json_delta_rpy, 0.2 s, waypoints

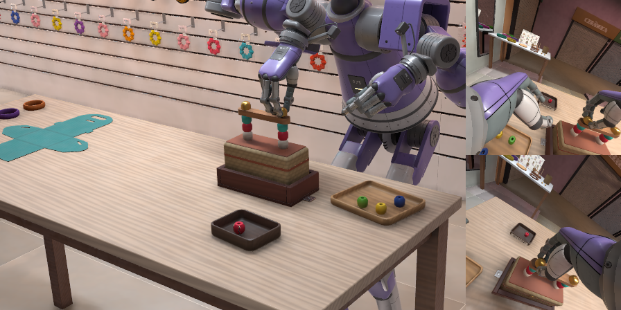R 544 106 204, -1 0 -100, 99 -12 -1, 14, tips 14 33 124, 24 63 125, 6 61 124, -10 43 56. L 512 260 226, 30 -76 -57, -93 -37 0, 22, tips 15 -21 124, 15 -73 125, 6 -43 74, -10 -40 66. Base. Camera 1856 1077 736, -71 -60 -36, -63 77 -5

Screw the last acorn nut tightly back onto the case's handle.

{"right": {"position": {"x": -0.7, "y": 1.5, "z": 0.1}, "rotation": {"roll": -0.2, "pitch": -0.1, "yaw": -31.1}, "grip": 0.13, "index": {"index_x": 0.0, "index_y": 0.1, "index_z": 0.1}, "ring": {"ring_x": 0.1, "ring_y": -1.2, "ring_z": 1.1}}, "left": {"position": {"x": 0.1, "y": 0.0, "z": -0.1}, "rotation": {"roll": 0.2, "pitch": 0.1, "yaw": -0.4}, "thumb": {"thumb_x": 0.3, "thumb_y": -0.1, "thumb_z": 0.0}, "index": {"index_x": 0.0, "index_y": 0.8, "index_z": -0.1}, "middle": {"middle_x": 0.0, "middle_y": -0.1, "middle_z": 0.2}, "ring": {"ring_x": 0.0, "ring_y": 0.2, "ring_z": -0.4}}, "base": {"forward": 0.2, "left": -0.3, "turn_left": 0.0}}
